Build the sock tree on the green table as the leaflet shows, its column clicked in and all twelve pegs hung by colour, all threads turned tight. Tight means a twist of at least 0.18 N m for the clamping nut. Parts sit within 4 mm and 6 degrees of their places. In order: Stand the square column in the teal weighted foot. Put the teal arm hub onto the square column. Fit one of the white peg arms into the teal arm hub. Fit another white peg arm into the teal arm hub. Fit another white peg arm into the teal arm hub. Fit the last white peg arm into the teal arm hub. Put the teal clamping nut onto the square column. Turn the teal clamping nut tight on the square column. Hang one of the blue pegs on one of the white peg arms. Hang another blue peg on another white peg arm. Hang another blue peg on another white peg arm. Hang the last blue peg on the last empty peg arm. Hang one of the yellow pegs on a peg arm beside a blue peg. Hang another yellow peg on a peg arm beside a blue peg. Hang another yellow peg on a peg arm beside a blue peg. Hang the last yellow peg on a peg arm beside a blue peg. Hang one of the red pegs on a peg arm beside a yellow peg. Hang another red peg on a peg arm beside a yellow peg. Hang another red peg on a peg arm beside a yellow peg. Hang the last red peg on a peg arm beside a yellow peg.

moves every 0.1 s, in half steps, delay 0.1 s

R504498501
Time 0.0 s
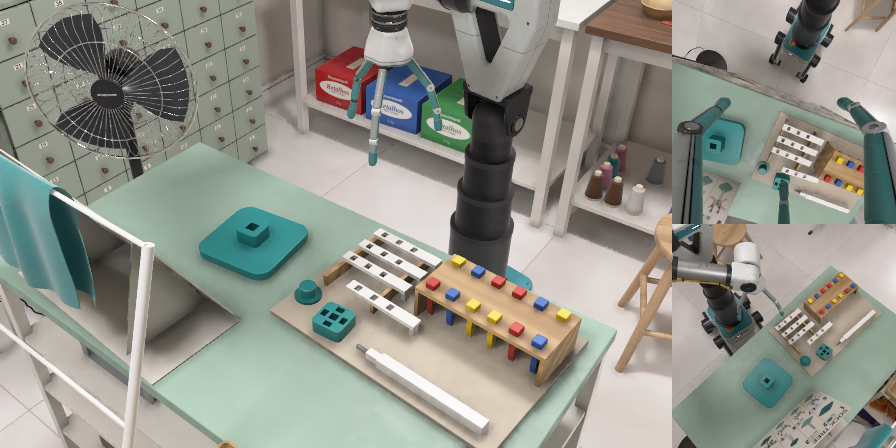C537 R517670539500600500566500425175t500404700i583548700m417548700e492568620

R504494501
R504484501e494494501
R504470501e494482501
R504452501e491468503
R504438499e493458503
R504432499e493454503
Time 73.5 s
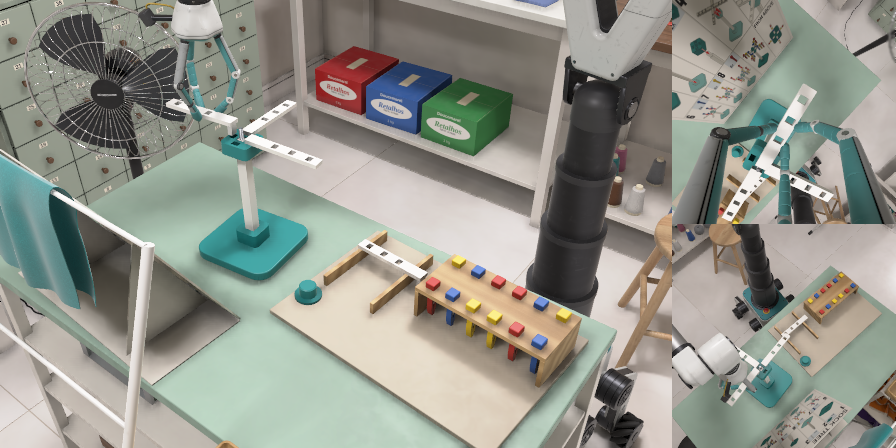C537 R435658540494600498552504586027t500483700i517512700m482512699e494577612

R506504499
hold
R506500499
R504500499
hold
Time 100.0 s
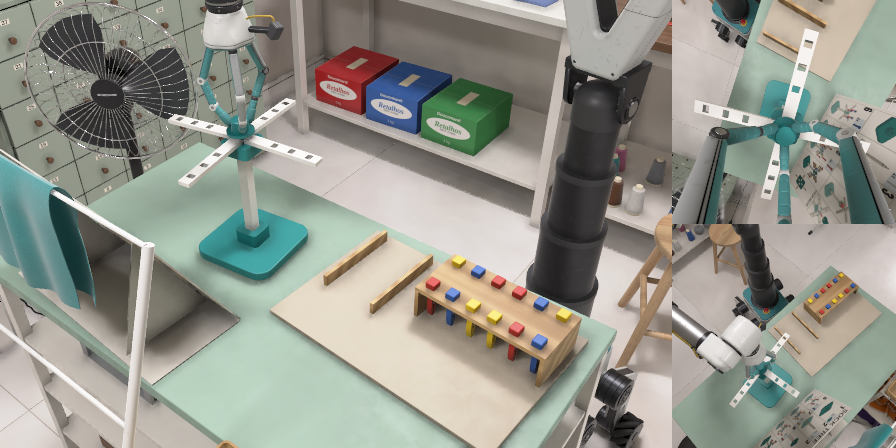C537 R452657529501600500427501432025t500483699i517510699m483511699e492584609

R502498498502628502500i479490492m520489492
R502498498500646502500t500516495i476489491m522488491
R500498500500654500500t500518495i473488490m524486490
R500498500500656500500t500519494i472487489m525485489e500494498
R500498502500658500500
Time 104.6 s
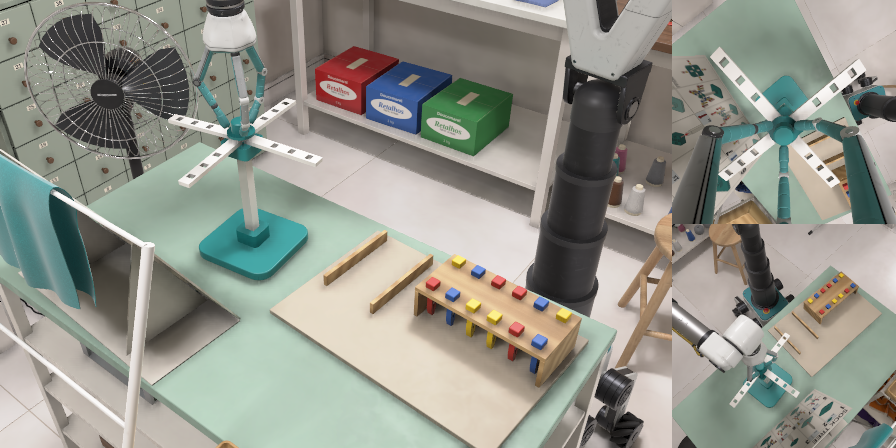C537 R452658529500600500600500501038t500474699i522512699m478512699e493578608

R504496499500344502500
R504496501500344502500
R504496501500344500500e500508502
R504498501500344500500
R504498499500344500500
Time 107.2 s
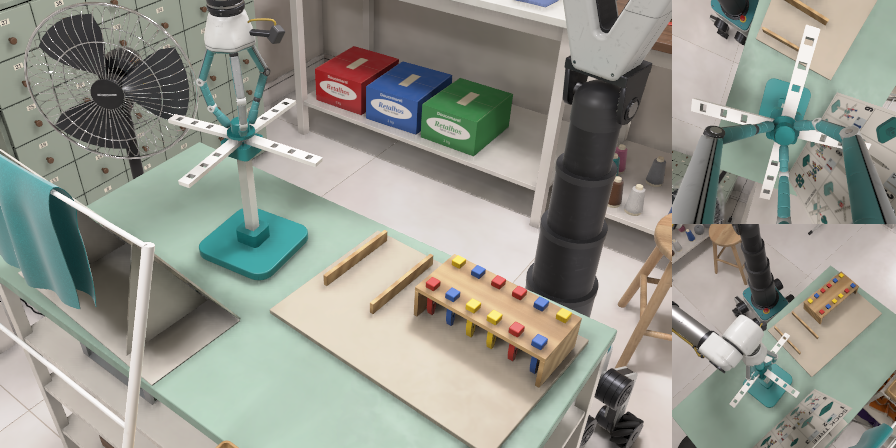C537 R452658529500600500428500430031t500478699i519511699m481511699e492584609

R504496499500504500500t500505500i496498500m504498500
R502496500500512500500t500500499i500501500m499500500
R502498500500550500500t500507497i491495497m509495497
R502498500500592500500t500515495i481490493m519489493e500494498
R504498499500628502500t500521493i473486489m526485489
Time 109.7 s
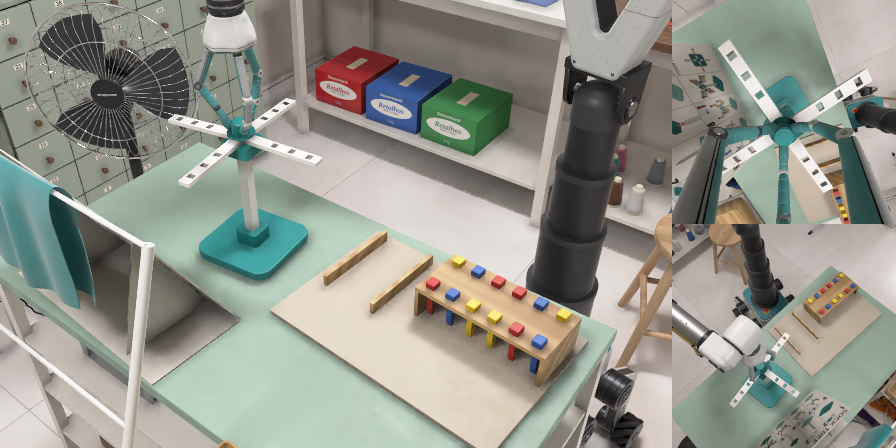C537 R452658529500600500596500471024t500482698i516509699m483509699e493578608

R504496499500658500500e501492494
R504496499500658500500
R504496499500658500500
R504496499500656500500
R504496499500650500500
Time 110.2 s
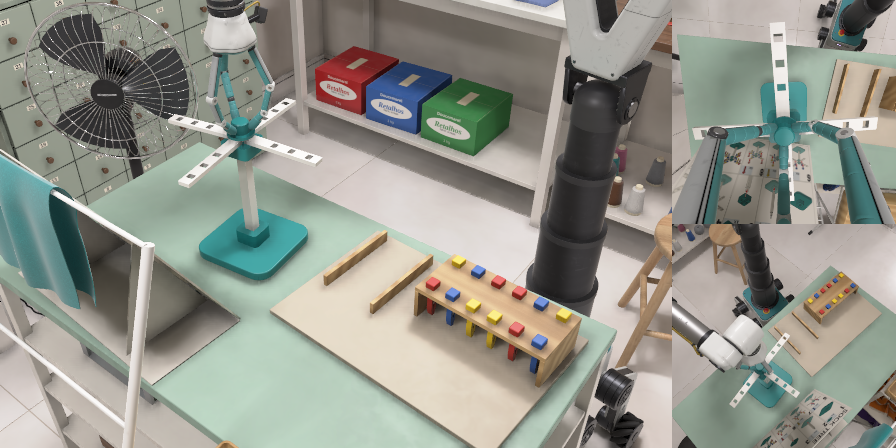C537 R452658529500600500524500403024t500482698i516509699m483509699e493576608

R502496498500610500500
R502496500500566500500
hold
hold
hold
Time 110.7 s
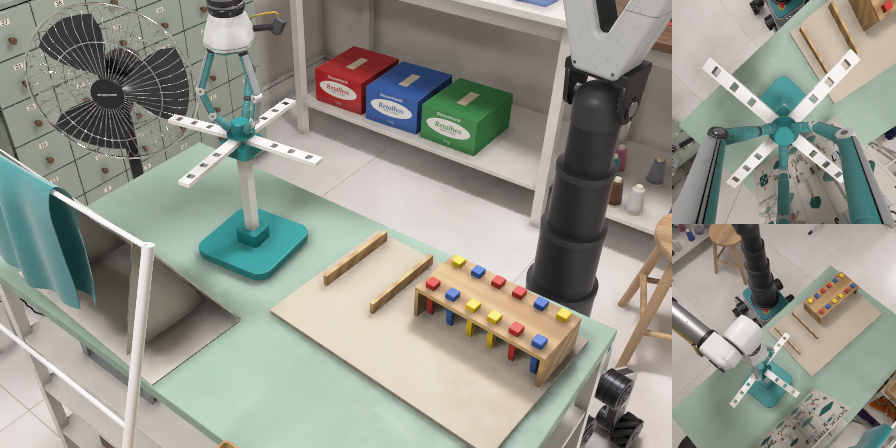C537 R452658529500600500466500406024t500482698i516509699m483509699e494576608

hold
R504496501500498500500t500514496i480492492m519489492
R504496501500488500500t500505499i493497498m507496498e500498498
R504496499500450500500t500499500i501500500m499500500
R502496498500406502500t500499500i501500500m499500500
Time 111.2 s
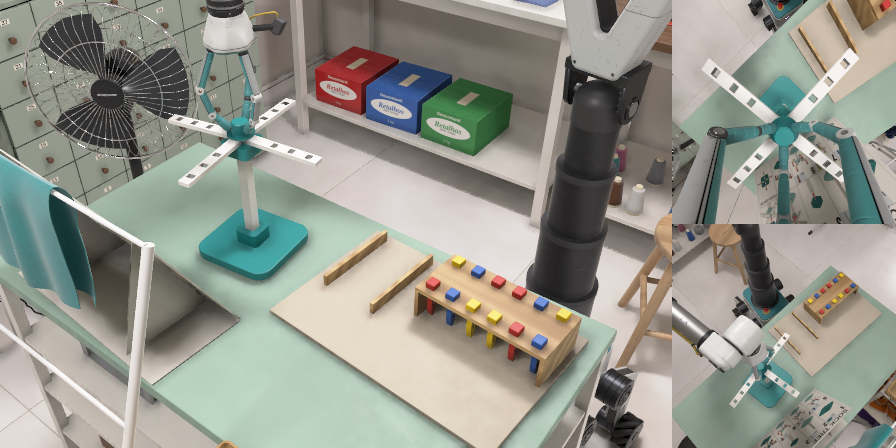C537 R452658529500600500471500404026t500481699i517510699m482510699e494575608

R502498498500370502500t500498500i502500500m499501500
R502498500500352500500t500498500i502501500m499502500
R504498501500346500500t500498500i502502500m498502500
R504498501500344500500e498512502
R504498501500344500500t500498500i502501500
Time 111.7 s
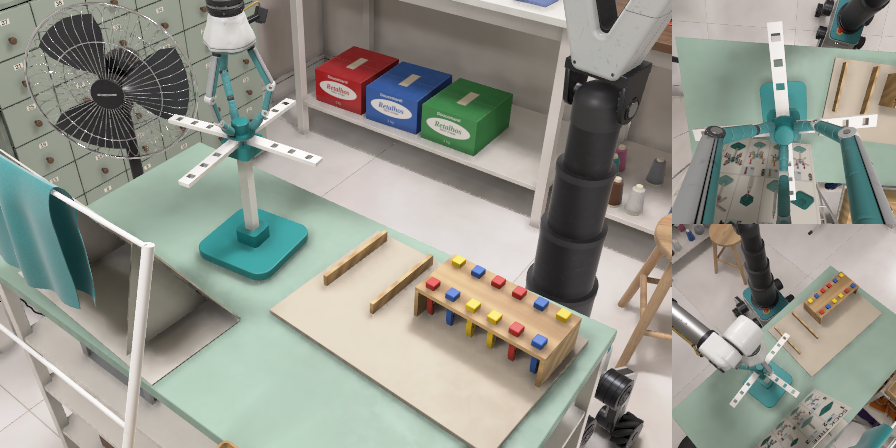C537 R452658529500600500559500419033t500477699i520512699m479511699e493577608

R504496501500344502500t500498500i502501500m499501500
R504496501500344502500
R504498501500342502500t500499500
R504498501500342500500e498510500
R504498501500342500500
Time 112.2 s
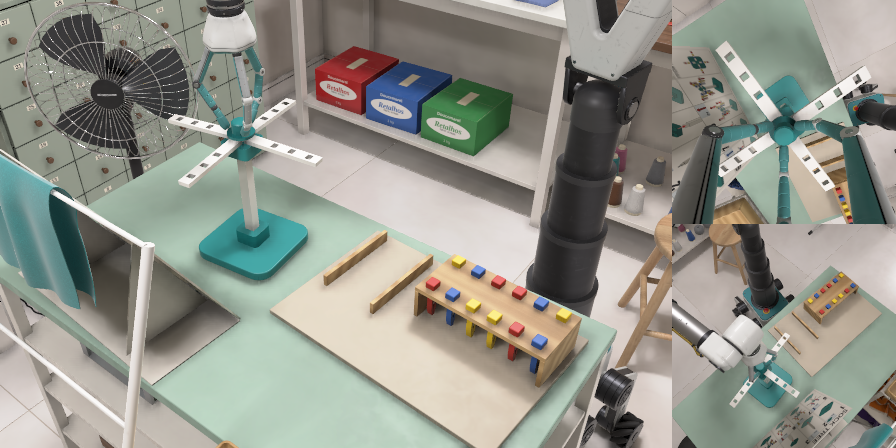C537 R452658529500600500600500510037t500475699i522512699m478512699e493579609

R504496499500344500500
R504496499500344502500
R504496501500344502500
R504498501500342502500e498508500
R504498501500342500500
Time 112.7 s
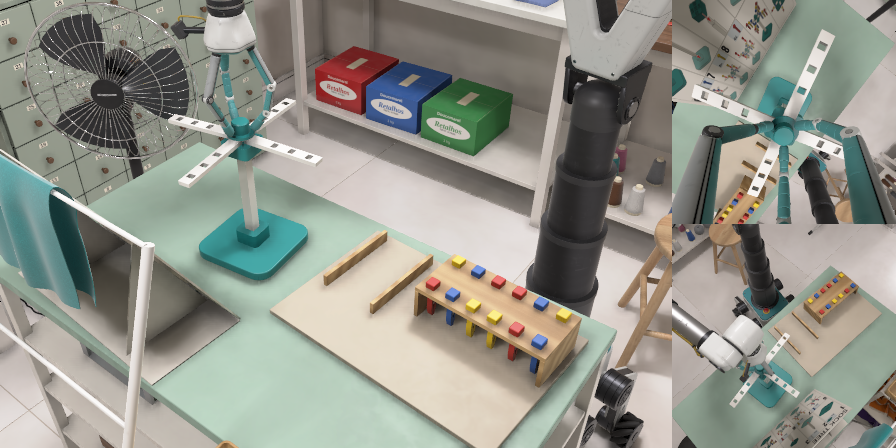C537 R452658529500600500542500591037t500475699i522512699m478512699e493581609

R504498499500342500500
R504496499500342500500
R504496501500344500500
R504496501500344502500e498508500
R504498501500344500500
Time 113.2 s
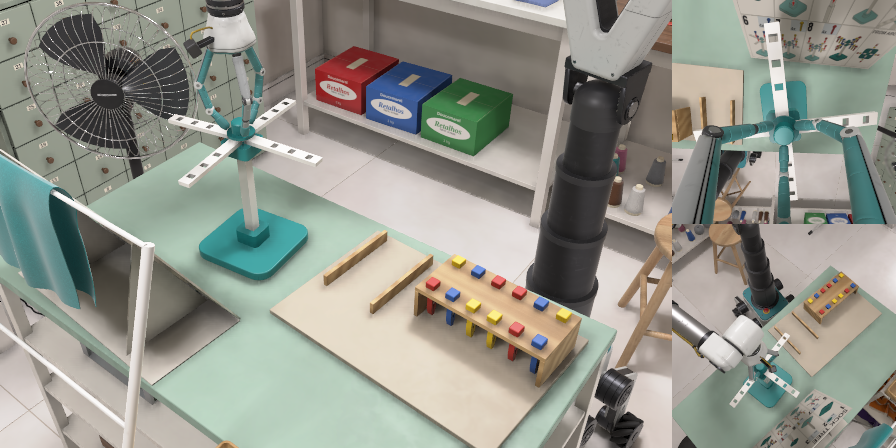C537 R452658529500600500443500582037t500475699i522512699m478512699e492582609

R504496499500342500500
R504496499500342500500
R504498499500342500500e500504500
R504498501500342500500
R504498501500342500500
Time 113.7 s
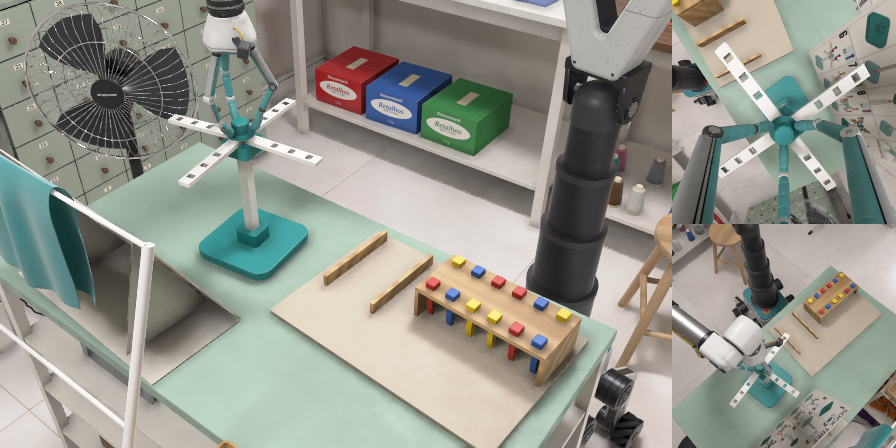C537 R452658529500600500400500492037t500475699i522512699m478512699e492583609

R504496501500350500500
R504498501500390500500
R504496501500434500500
hold
hold
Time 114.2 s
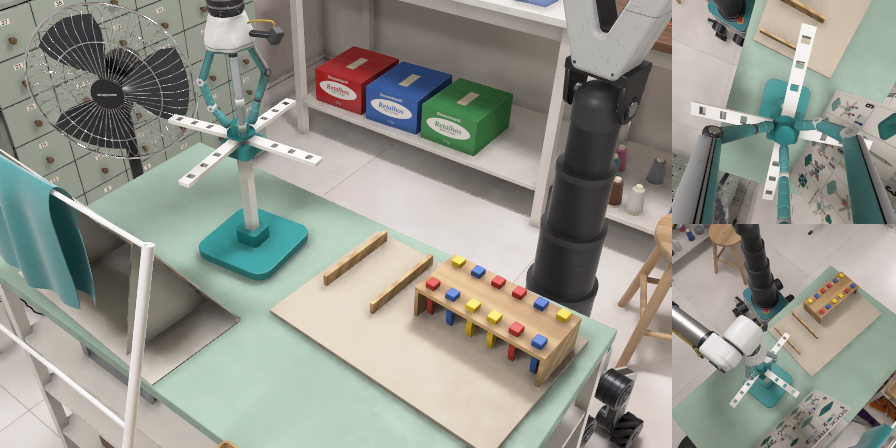C537 R452658529500600500428500431037t500475699i522512699m478512699e492584609

hold
hold
R504498499500502500500t500502500i498499500m502499500
Rt500504500i496498500m504498500
R504498499500504500500
Rt500504500i496498500m504498500
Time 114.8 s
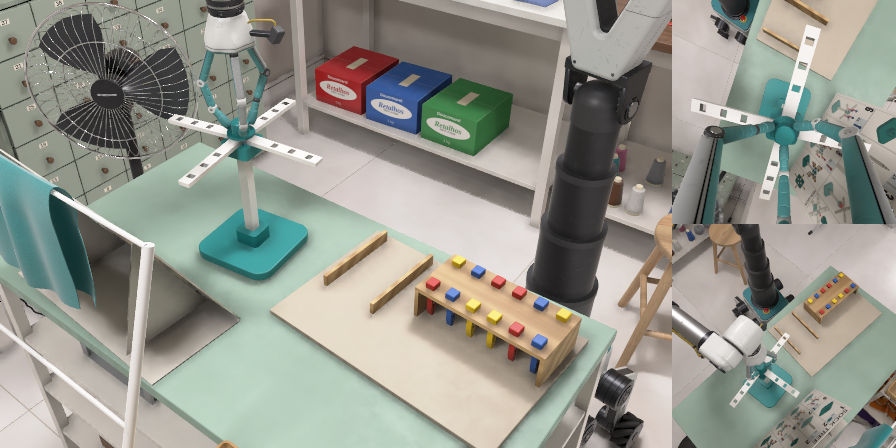C537 R452658529500600500428500430030t500479699i519511699m481511699e492584609

R502496500500504502500t500504500i496498500m504498500
R504496501500510502500i500500501m500499500
R504496501500548502500t500503499i494497498m506496498
R504498501500592500500t500511496i484491494m516491494
R502498498500630500500t500518493i474486488m525485489e501494496
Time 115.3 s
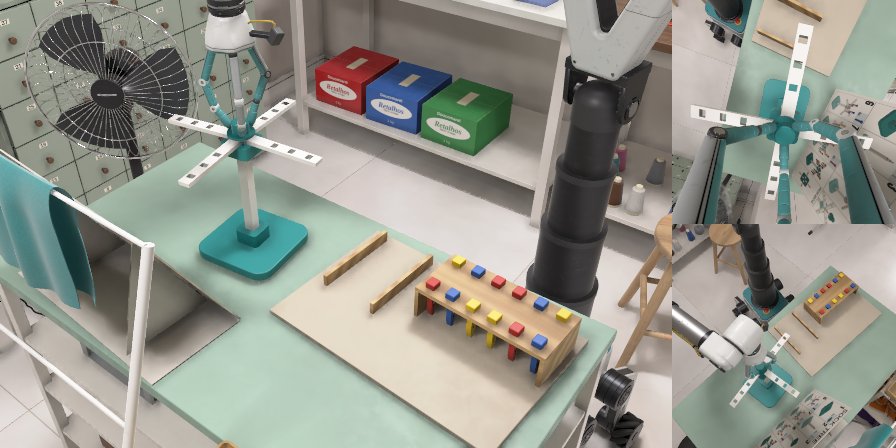C537 R452658529500600500416500446026t500481699i518509699m483510699e492584609

R502498498500648500500t500519493i473486489m525485489
R504496501500654500500i473488489
R504496501500656500500m524484490
R504496501500656500500
R502496500500658500500
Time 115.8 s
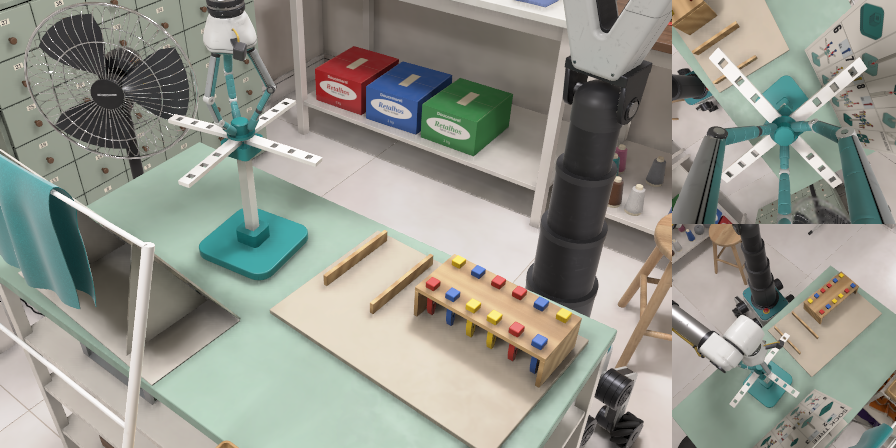C537 R452659529500600500409500541024t500482698i517508699m484510699e492582609

R504496501500658500500e500494498
R504496501500658500500i473489489
R504496501500656500500
R504496501500656500500
R504496501500656500500
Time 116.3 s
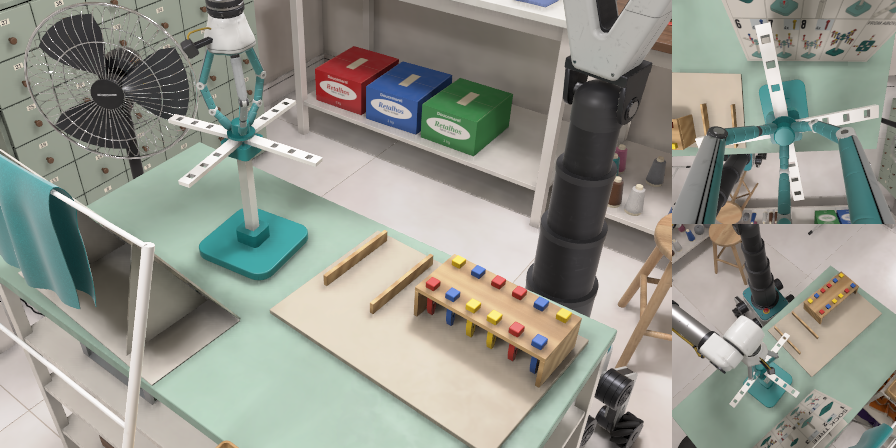C537 R452659529501600500489500599024t500482698i517508699m484510699e493581608

R504496501500658500500i473490489m524484489e502492500
R504496501500658500500
R506496501500658500500
R506496501502658500500
R506496501502656500500
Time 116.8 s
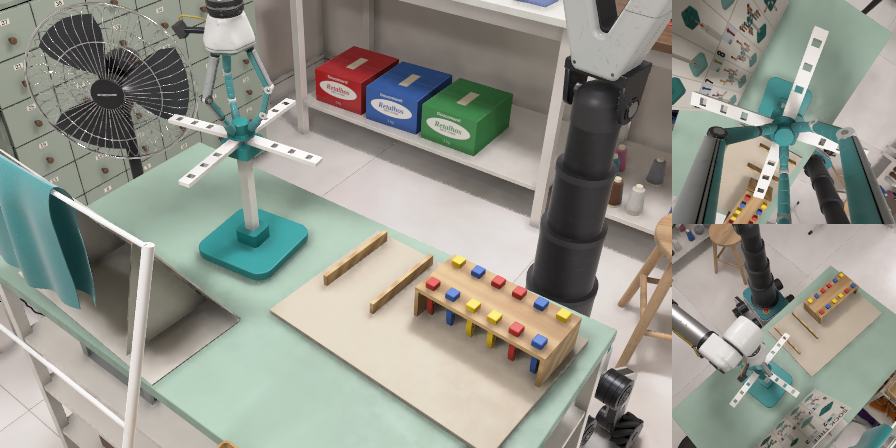C537 R452659529500600500580500560024t500482698i516509699m483509699e493580609

R506496501502656500500
R504496499500656500500e501492496
R504496499500658500500
R504496499500658500500
R506496499500658500500
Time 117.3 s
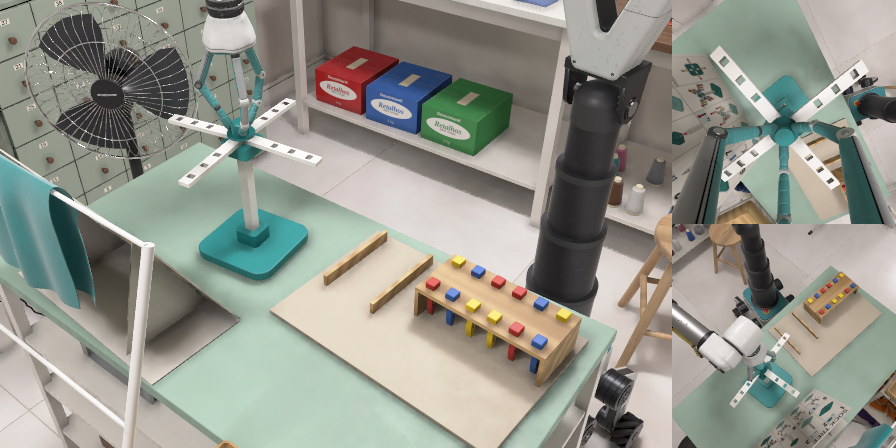C537 R452659529500600500592500461024t500482698i516509699m483509699e493578608

R504496499500658500500
R504496499500656500500e503488496
R504496499500658500500t500517494i473490490
R504496499500656500500
R504496499500650500500
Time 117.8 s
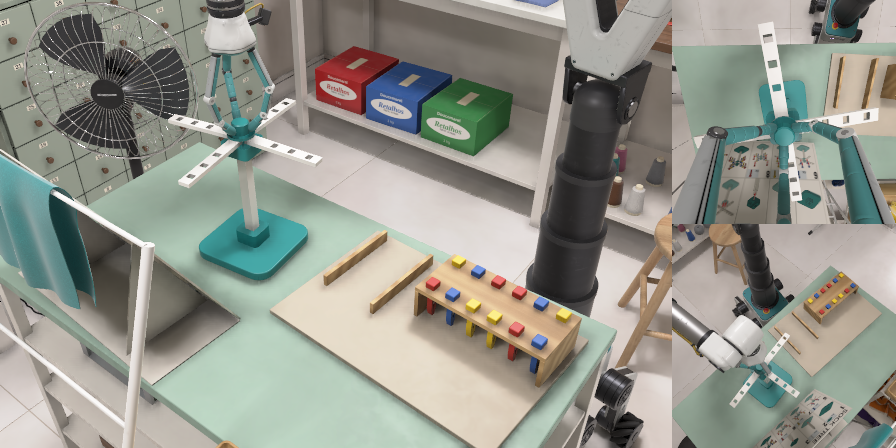C537 R452659529500600500514500401024t500482698i516509699m483509699e494576608

R502496498500612500500
hold
hold
R502496500500510500500i473490490m526486489
hold
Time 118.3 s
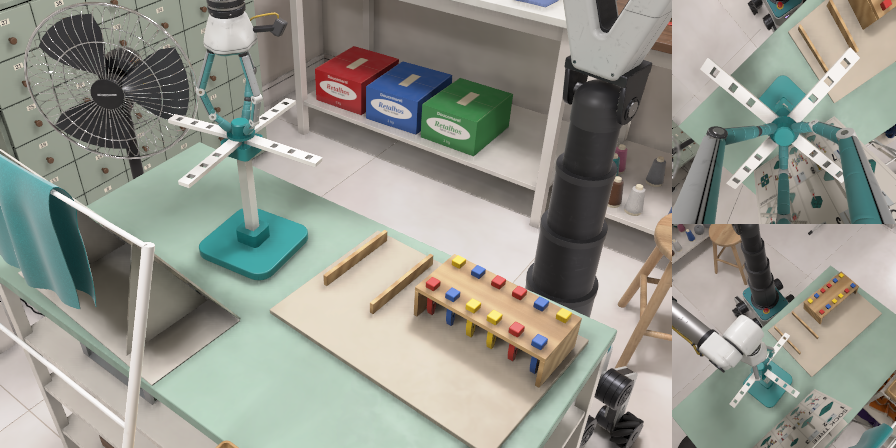C537 R452659529500600500465500406024t500482698i516509699m483509699e494575608

hold
R502496500500498500500t500513496i479493493m520489493
R502496500500488500500t500504499i493497498m507496498
R502496500500450500500t500499500i501500500m499500500
R504496501500406500500t500499500i501501500m499501500
R504496501500370500500t500499500i501501500m499501500
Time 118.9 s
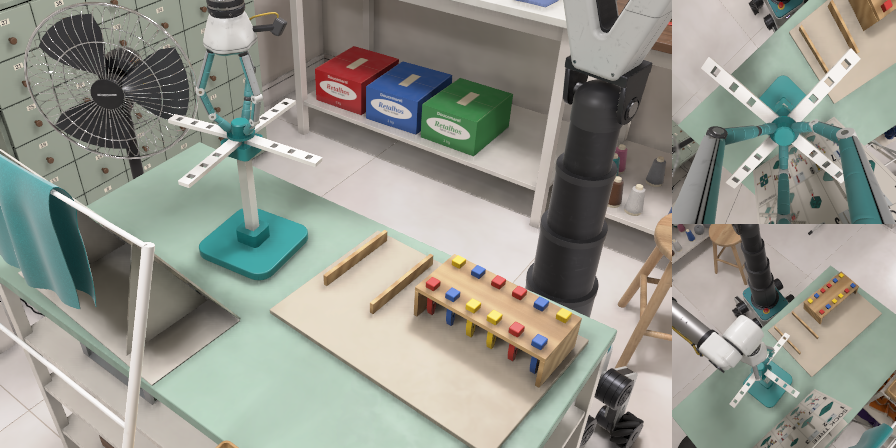C537 R452659529500600500476500403028t500480698i518510699m482510699e494576608

R504496501500352500500t500498500i501501500m499502500
R504498501500346500500i502501500m498502500e498510500
R504498499500344502500
R504498499500342502500i502501500
R504496499500342502500t500498500m499501500
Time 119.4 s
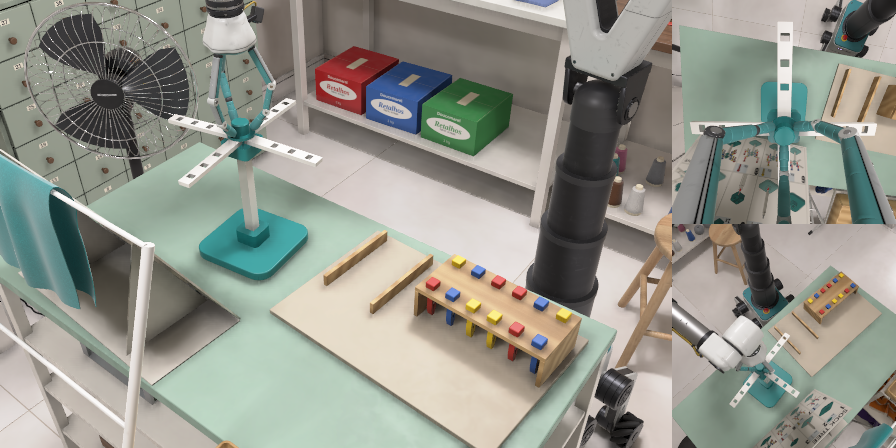C537 R452659529500600500567500425033t500478699i520512699m479512699e493577608

R504498501500342500500i502501500
R504498501500344500500t500498501
R504498501500344500500m499500500e498510500
R504496501500344502500t500499501
R504496501500342502500
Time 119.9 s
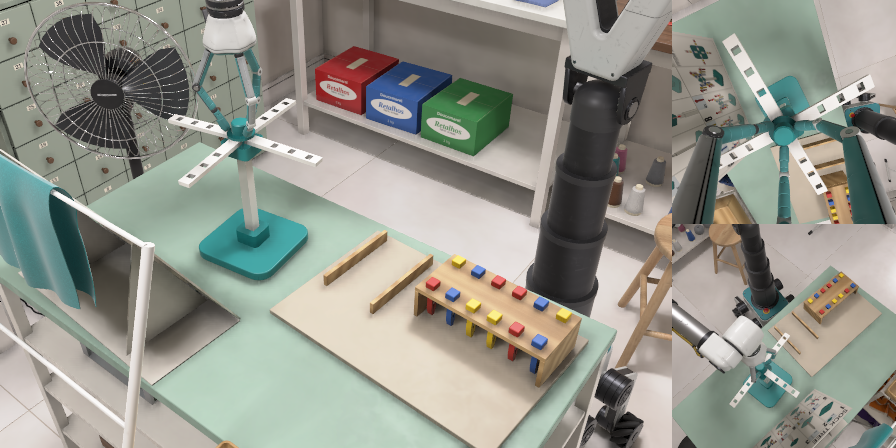C537 R452659529501600500598499520037t500475699i522513699m478513699e493579608

R504496499500342502500
R504498501500342500500
R504498501500342500500e500508502
R504498501500344500500
R504496501500344502500
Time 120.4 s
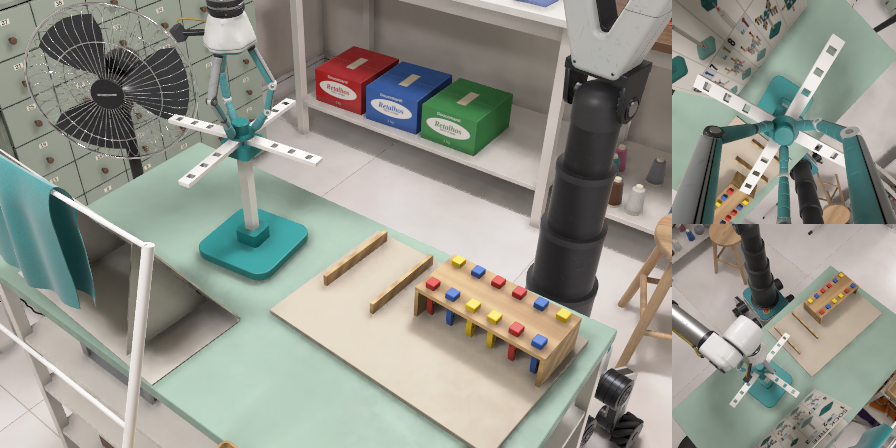C537 R452659529500600500532500595038t500475700i522513699m478512699e493581609

R504496499500344502500
R504496499500342500500
R504498499500342500500
R504498501500342500500e498506498
R504498501500342500500
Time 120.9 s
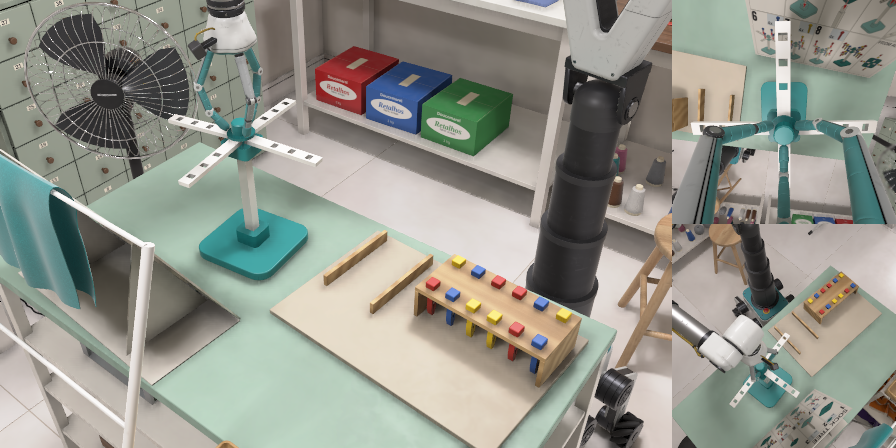C537 R452659529500600500435500576038t500475700i522513699m478512699e492582609

R504496501500342500500
R504496499500344500500
R502498498500344500500
R502498500500344500500
R504498501500350500500e500508502
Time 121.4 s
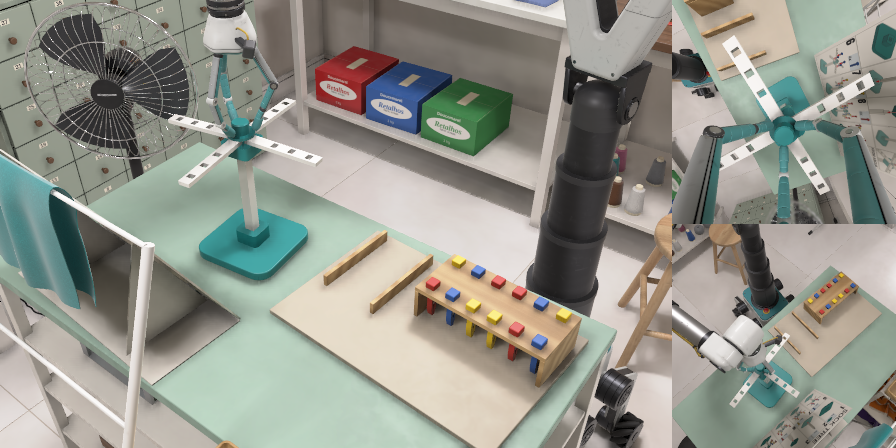C537 R452659529500600500402500482038t500475700i522513699m478512699e492584609

R504496501500388500500
hold
R504496499
R504498499500490500500
hold
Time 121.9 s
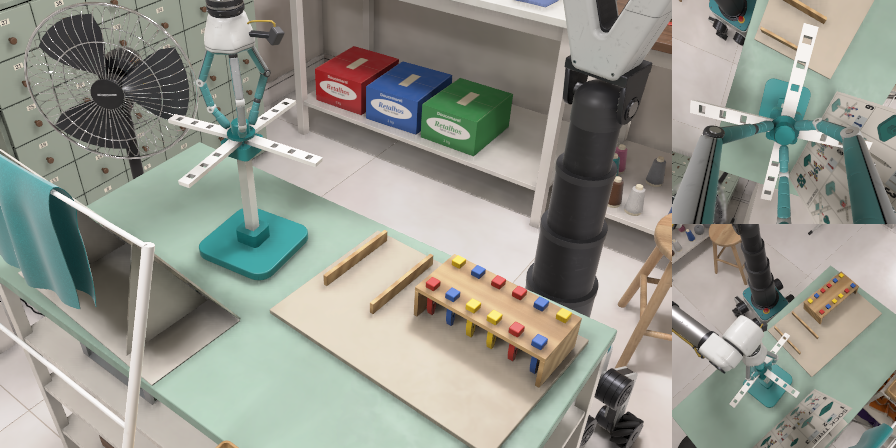C537 R452659529500600500428500431038t500475700i522513699m478512699e492584609

hold
hold
Rt500503500i498499500m502499500
R504496501500502500500t500506500i496498500m504498500
R504496501500504500500m504498500
Rt500506500i496498500m504498500
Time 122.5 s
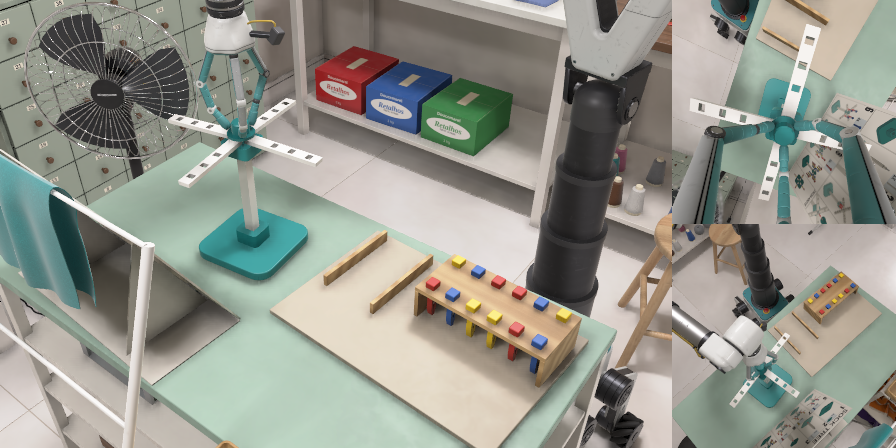C537 R452659529500600500428500430031t500479700i519511699m480511699e492584609

R504496501500504502500t500500499i496497500m504498500
R504498499500510502500i500499500m504497500
R504498499500548502500t500507498i495497498m505497498
R504498501500592500500t500516496i485492495m514492495
R504498501500630500500t500518495i481491493m517490493e500496498
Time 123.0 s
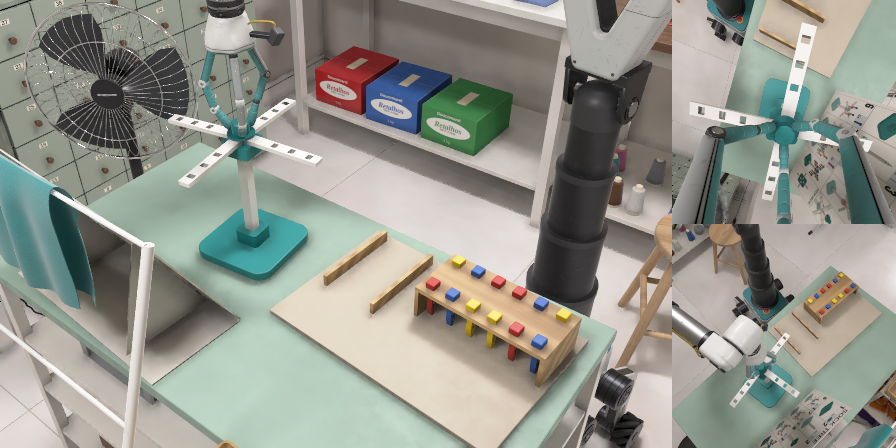C537 R452659529500600500420500440027t500480699i518509699m483510700e492584609

R502496498500648500500i481491493m517488493
R502496498500654500500i480491493m517487492
R502496500500656500500t500517494i478490491m520485491
R502496500500656500500t500519494i476489491m522484491
R502496500500656500500t500520493i475489490m523484490e500496498
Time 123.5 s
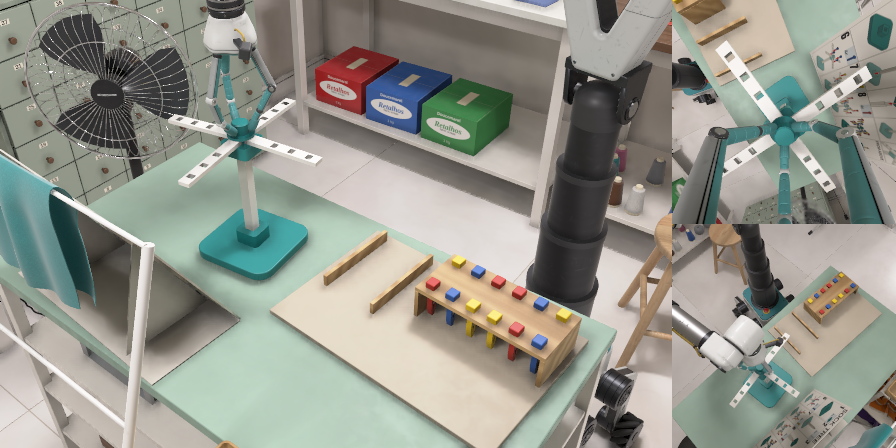C537 R452659529500600500405500531024t500482699i517509699m484510699e492583609

R504496501500658500500t500521493i474488490m524483489
R504496503500658500500
R504496503500658500500i474489490
R504496503500656500500e500494498
R504496501500656500500
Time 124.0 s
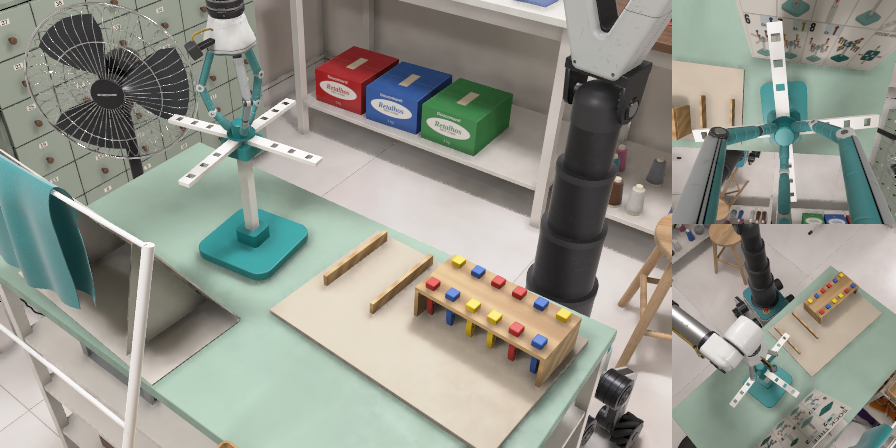C537 R452659529500600500479500598024t500482699i517509699m484510699e492582609

R504496501500658500500
R506496501502658500500
R506496501502658500500e501492494
R506496501502656500500
R506496501500656500500
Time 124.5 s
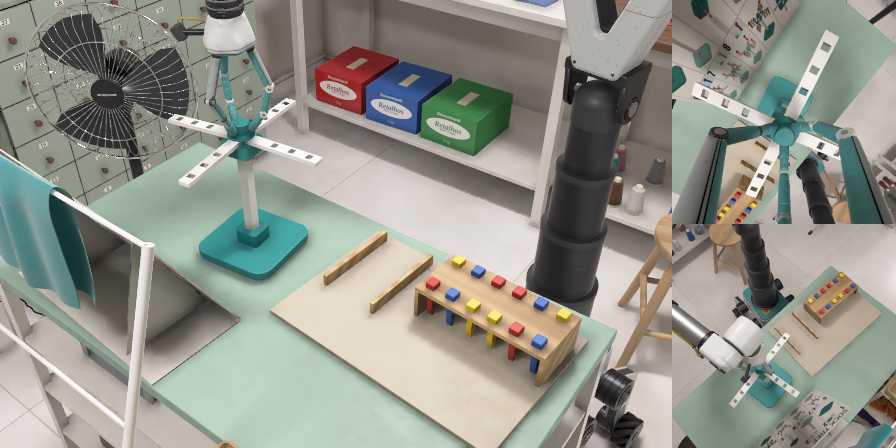C537 R452659529500600500574500568024t500482699i516509699m484510699e493580608

R506496501500656500500
R506496501500658500500i473490490m524482489e502494500
R506496501500658500500
R506496499500658500500
R504496499500658500500
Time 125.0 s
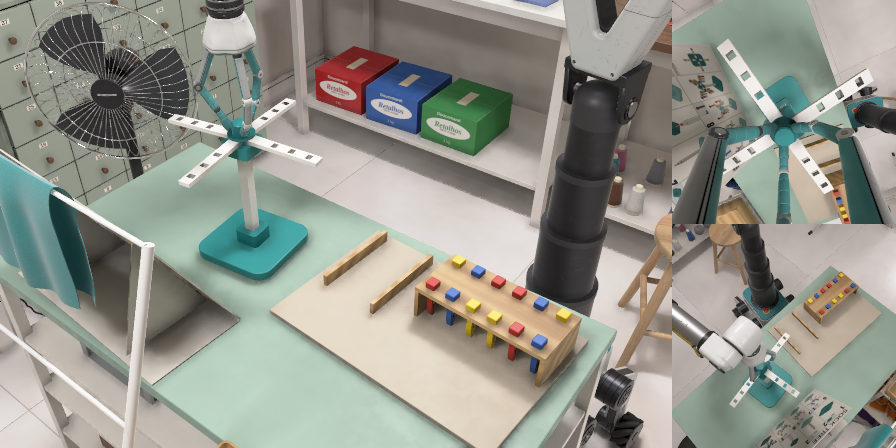C537 R452659529500600500596500471024t500482699i515510699m483509699e493578608

R504496499500658500500e501492494
R504496499500656500500
R504496499500656500500
R504496499500656500500t500520493i475488490m526484488
R502496498500650500500
